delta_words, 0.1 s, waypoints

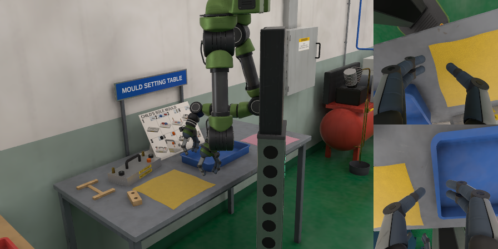R -16 737 1858, 0 100 0, 70 0 71, 41, tips 0 -29 145, 12 28 146, -12 28 147. L 75 763 1631, 0 100 0, -90 0 -43, 41, tips 0 30 145, 12 -28 146, -12 -28 146. Base. Camera 833, -2 30 95, 100 5 0

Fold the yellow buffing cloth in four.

R left 1 near 1 tipaway 0 open 1t500499499i500500500m500500500 L left 1 near 1 tipaway 0 open 1t500500500i500499500m500500500 B499497506
